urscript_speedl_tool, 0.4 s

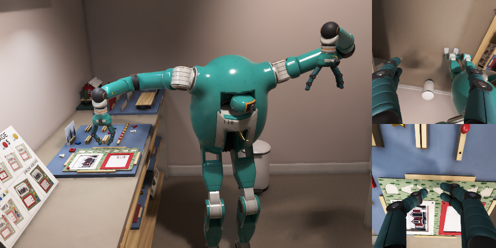R -422 678 1579, -1 100 -1, 100 1 6, 24, tips 0 -21 146, 12 20 147, -12 20 147. L 587 410 1490, 0 100 0, -99 0 -13, 126, tips 0 75 145, 12 -74 147, -12 -74 147. Base. Camera 745, -1 35 93, 100 3 0

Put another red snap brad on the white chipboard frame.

speedl(in_tool([0.193, 0.112, 0.000, 0.00, 0.00, 0.00]), a=5) # right
rq_move(206) # right
set_thumb([0.000, 0.000, 0.000]) # right
set_index([0.000, 0.000, 0.000]) # right
set_middle([0.000, 0.000, 0.000]) # right
speedl(in_tool([0.000, 0.000, 0.000, 0.00, 0.00, 0.00]), a=5) # left
rq_move(0) # left
set_thumb([0.000, 0.000, 0.000]) # left
set_index([0.000, 0.000, 0.000]) # left
set_middle([0.000, 0.000, 0.000]) # left
set_base([0.000, 0.000, 0.000])
